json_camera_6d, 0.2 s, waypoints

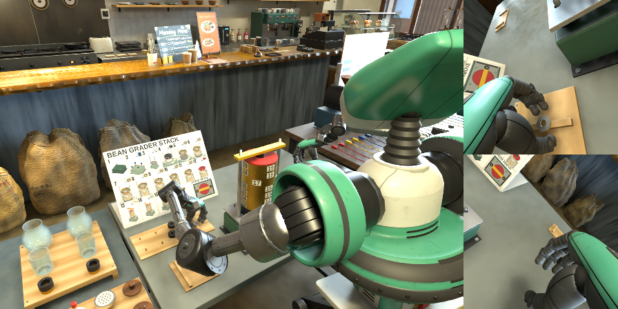R 290 43 1220, -1 89 45, -74 -31 59, 40, tips 15 19 125, 21 74 125, 4 74 125, -13 75 122, -27 77 109. L -136 263 1172, -1 89 45, -58 36 -73, 37, tips 15 -21 125, 24 -73 126, 6 -73 125, -10 -40 66, -21 -39 59. Base. Camera 790, 1 -89 -45
{"right": {"position": [0.290, 0.043, 1.220], "rotation": [-0.667, 0.334, -0.666, -0.745, -0.305, 0.593], "gripper": 0.040, "thumb": [0.015, 0.019, 0.125], "index": [0.021, 0.074, 0.125], "middle": [0.004, 0.074, 0.125], "ring": [-0.013, 0.075, 0.122], "little": [-0.027, 0.077, 0.109]}, "left": {"position": [-0.136, 0.263, 1.172], "rotation": [0.813, 0.274, -0.514, -0.582, 0.360, -0.729], "gripper": 0.037, "thumb": [0.015, -0.021, 0.125], "index": [0.024, -0.073, 0.126], "middle": [0.006, -0.073, 0.125], "ring": [-0.010, -0.040, 0.066], "little": [-0.021, -0.039, 0.059]}, "base": [0.000, 0.000, 0.000]}

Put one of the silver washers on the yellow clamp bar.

{"right": {"position": [0.290, 0.043, 1.220], "rotation": [-0.667, 0.334, -0.666, -0.745, -0.306, 0.593], "gripper": 0.040, "thumb": [0.015, 0.019, 0.125], "index": [0.021, 0.074, 0.125], "middle": [0.004, 0.074, 0.126], "ring": [-0.013, 0.075, 0.122], "little": [-0.027, 0.076, 0.109]}, "left": {"position": [-0.136, 0.263, 1.172], "rotation": [0.813, 0.276, -0.513, -0.582, 0.360, -0.729], "gripper": 0.035, "thumb": [0.015, -0.023, 0.125], "index": [0.024, -0.071, 0.126], "middle": [0.006, -0.071, 0.125], "ring": [-0.010, -0.040, 0.066], "little": [-0.021, -0.039, 0.059]}, "base": [0.000, 0.000, 0.000]}
